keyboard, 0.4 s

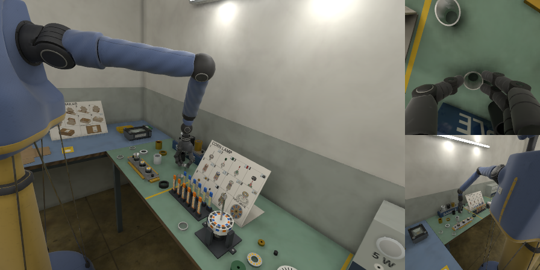R -57 694 1232, 1 100 0, -89 1 45, 36, tips 0 -30 177, 15 28 178, -15 28 178. Base. Camera 730, 4 36 93, 100 -10 0

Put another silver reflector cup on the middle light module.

> a8 r14 s1 q1 x15
